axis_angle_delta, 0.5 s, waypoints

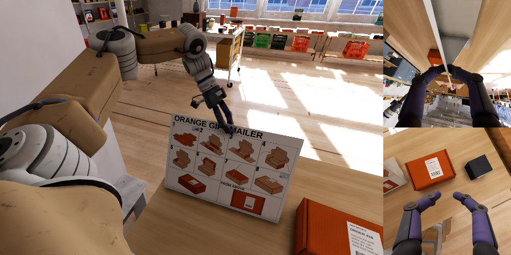R 398 -152 316, 50 0 -87, 0 -100 0, 24, tips 0 -21 147, 0 20 147. L 472 352 266, 13 -59 -79, 88 43 -18, 0, tips 0 5 144, 0 -8 145. Base. Head 50 37. Camera 72 69 635, 51 61 -61, 77 -64 0

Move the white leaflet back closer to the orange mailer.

right position: 0.0 0.0 0.0; gripper: 2.4; index: 0.0 0.0 0.0
left position: 1.6 0.7 -1.4; rotation: 0.98 0.15 0.14 0.4; thumb: 0.0 -1.8 -1.0; index: 0.0 2.9 -1.7
base: 0.0 0.0 0.0
head: -0.2 0.0
